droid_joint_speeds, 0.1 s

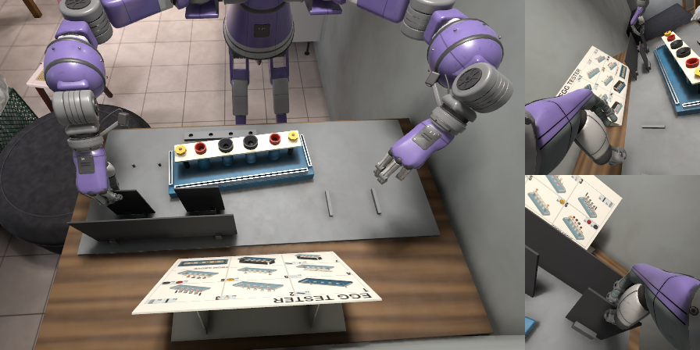R joints 119 62 -93 75 80 -52 18, 634 -402 148, 0 0 -100, 100 -1 0, 0, tips 15 37 124, 24 52 125, 7 52 125, -10 41 59. L joints 127 40 -91 51 120 -73 -50, 653 253 235, 0 0 -100, -53 85 0, 47, tips 15 -16 124, 24 -78 126, 6 -78 126, -10 -40 66. Torso joints 409. Base. Camera 969 -69 797, -49 4 -87, 7 100 1

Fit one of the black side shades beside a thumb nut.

[0.11, 0.00, 0.08, 0.00, 0.03, -0.17, -0.04, 1.00, 0.000, 0.000, 0.000, 0.000, 0.000, 0.000, 0.000, 0.000, 0.000, 0.000, 0.000, 0.000, 0.00, 0.00, 0.00, 0.00, 0.00, 0.00, 0.00, 0.51, 0.000, 0.000, 0.000, 0.000, 0.000, 0.000, 0.000, 0.000, 0.000, 0.000, 0.000, 0.000, 0.000, 0.000, 0.000, 0.00]
